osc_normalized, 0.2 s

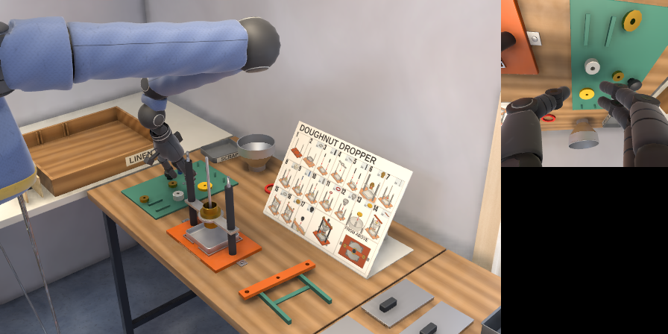R 680 38 100, 38 9 -92, 3 99 11, 50, tips 0 -37 177, 15 35 178, -15 36 178. Base. Camera -269 -1366 1036, 58 66 -48, 74 -67 -3

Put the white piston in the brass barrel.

[-0.015, 0.101, -0.110, 0.028, -0.054, -0.123, 0.34, 0.000, 0.000, 0.000, 0.000, 0.000, 0.000, 0.000, 0.000, 0.000, 0.000, 0.000, 0.000]
